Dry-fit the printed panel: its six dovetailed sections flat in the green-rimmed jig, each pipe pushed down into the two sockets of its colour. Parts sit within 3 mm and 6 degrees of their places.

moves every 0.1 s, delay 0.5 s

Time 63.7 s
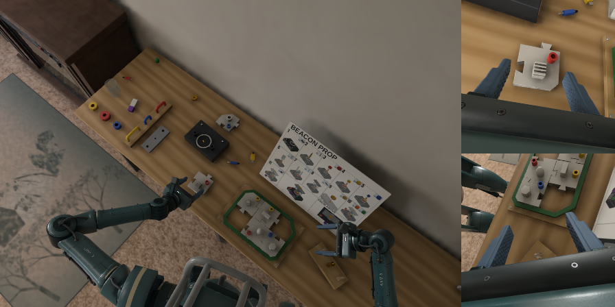C568 R571792292430571511515499599076e611782216 L460817350547564560579500438076e366757294

L505510504500499500500
L504511504
L503511504
L502507502
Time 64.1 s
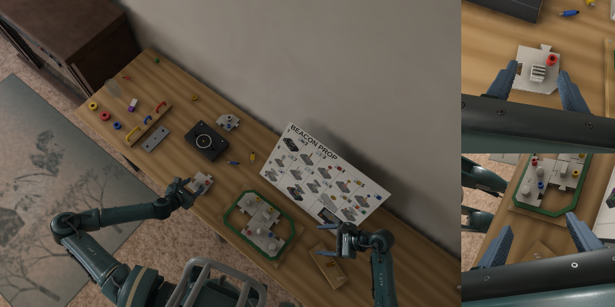C568 R571792291430571511515499599076e611782216 L462820351546564561580500440049e369759297

L501503501
hold
L500500500500500500468
hold
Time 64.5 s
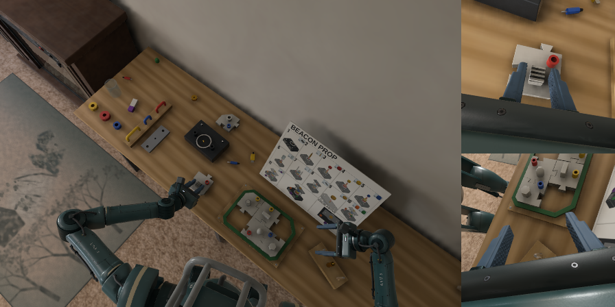C568 R571792292430571511515499599076e611782216 L464824353545564562581500441032e371761299

hold
hold
hold
hold
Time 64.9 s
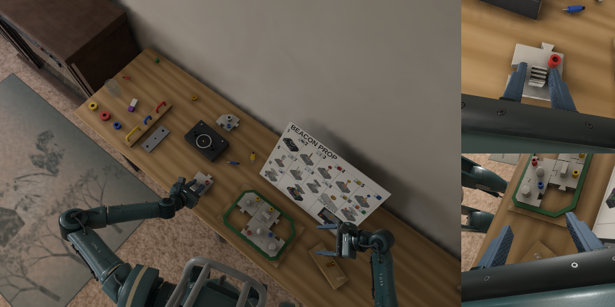C568 R571792291430571511515499599076e611782216 L464825353546564562581500441027e372761299

L500490500
L500480500
L500472500e495485497
L500472499e496486497
L500475500e496488497
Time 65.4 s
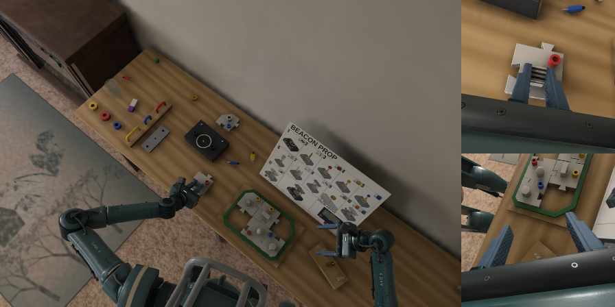C568 R571792292430571511515499599076e611782216 L464825353546564562581500441020e372761299

L500482500e498492498
L500490500
hold
L500499500
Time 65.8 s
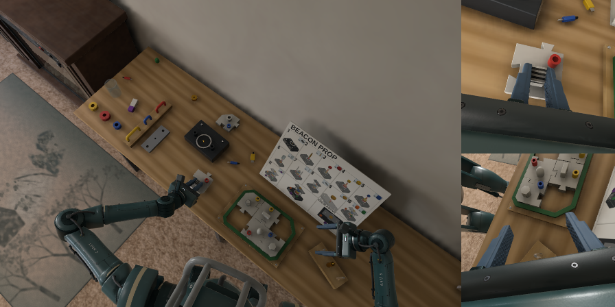C568 R571792292430571511515499599076e611782216 L464815353546564562581500441020e370757298

hold
B500500499
B500503492
B501509478
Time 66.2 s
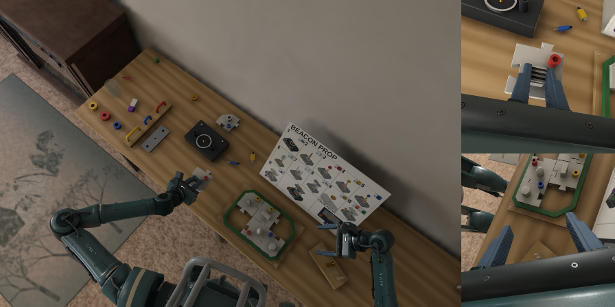C568 R571792292430571511515499599076e612782216 L464810353545564562581500441020e370754298

B501515461
B502521447
B502524438
B503527431
B503528427
B503527429
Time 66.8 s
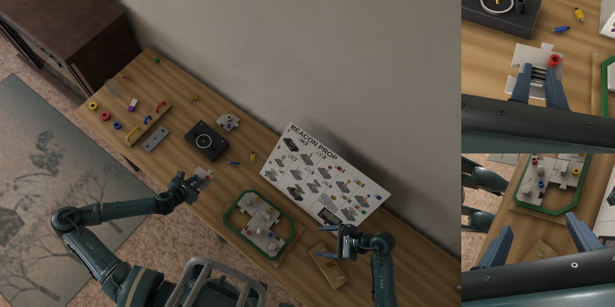C568 R571792288431571514519499598076e608782210 L467810354548564560578500438020e371754305

B503525435
B502521445
B502517458
B501511472
